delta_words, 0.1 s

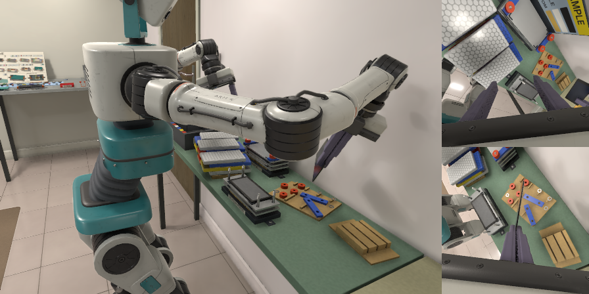R 276 312 697, -27 92 30, 90 35 -25, 2. L 29 292 1000, 30 89 -34, 91 -38 -19, 83. Base. Camera 500, 1 37 93, 100 -2 0

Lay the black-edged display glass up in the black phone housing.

R left 55 up 7 away 42 tipaway 3 cw 13 tipleft 12 close 2 L right 41 up 7 near 50 tipnear 1 cw 10 tipright 9 B500500500
